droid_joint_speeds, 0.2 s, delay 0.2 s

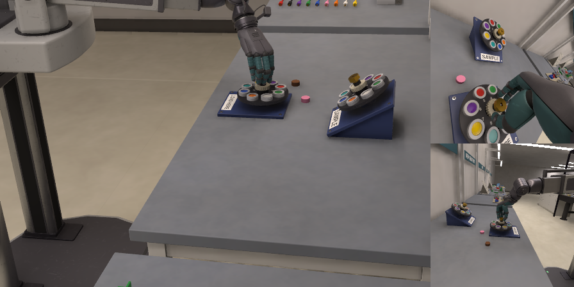R joints -10 82 78 -35 -69 72, 670 18 92, -1 -1 -100, 60 -80 0, 36, tips 15 22 122, 21 73 123, 4 73 123, -13 73 120, -28 75 108. Torso joints 708. Base. Camera 969 -1817 831, -21 87 -45, 98 20 -7

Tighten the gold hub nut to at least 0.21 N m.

[0.11, 0.00, -0.030, 0.38, 0.28, -0.76, 0.62, 0.000, 0.000, 0.000, 0.000, 0.000, 0.000, 0.000, 0.000, 0.000, 0.000, 0.000, 0.000, 0.000, 0.000, 0.000, 0.000, 0.000, 0.000, 0.00]
